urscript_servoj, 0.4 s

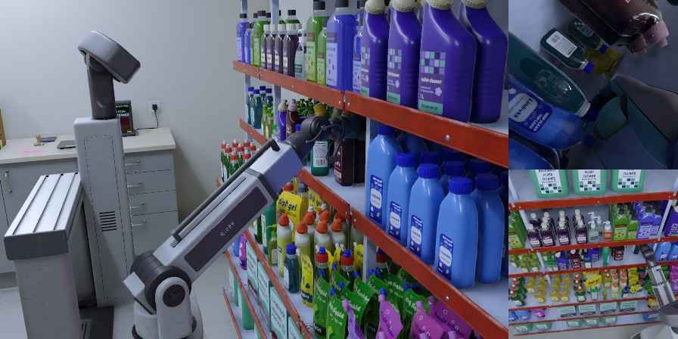R joints -18 123 96 -15 -38 -75, 737 149 521, 87 -48 -8, 48 88 -1, 26, tips 17 24 122, 21 66 123, 4 65 123, -12 58 119, -28 59 108. Torso joints 513. Base. Camera 35 -1159 832, 21 94 -27, 97 -23 -4
servoj([-0.3055, 2.1493, 0.096, -0.2573, -0.6633, -1.3124])
rq_move(184)
set_thumb([0.017, 0.024, 0.122])
set_index([0.021, 0.066, 0.123])
set_middle([0.004, 0.065, 0.123])
set_ring([-0.012, 0.058, 0.119])
set_little([-0.028, 0.059, 0.108])
set_torso([0.513])
set_base([0.000, 0.000, 0.0000])

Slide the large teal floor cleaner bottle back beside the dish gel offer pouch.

servoj([-0.3104, 2.0902, 0.156, -0.1796, -0.5941, -1.3727])
rq_move(223)
set_thumb([0.018, 0.053, 0.110])
set_index([0.020, 0.045, 0.117])
set_middle([0.005, 0.055, 0.120])
